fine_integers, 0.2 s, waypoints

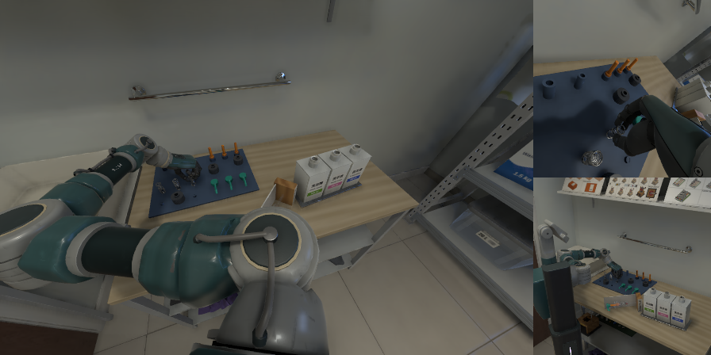R 418 -558 56, -1 1 -100, -66 -75 0, 12, tips 15 33 124, 24 60 125, 6 59 125, -10 40 65, -22 39 59. Base. Head -84 45. Camera 62 -85 565, 7 -70 -71, -99 -10 0
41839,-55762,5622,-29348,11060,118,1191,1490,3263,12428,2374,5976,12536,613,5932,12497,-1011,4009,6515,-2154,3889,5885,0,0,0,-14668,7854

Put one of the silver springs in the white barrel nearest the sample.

41836,-55747,5627,-29357,11056,121,0,1560,3999,12265,2286,5857,12466,606,5634,12400,-1010,4009,6215,-2040,3886,5666,3,-2,-1,-14665,7854
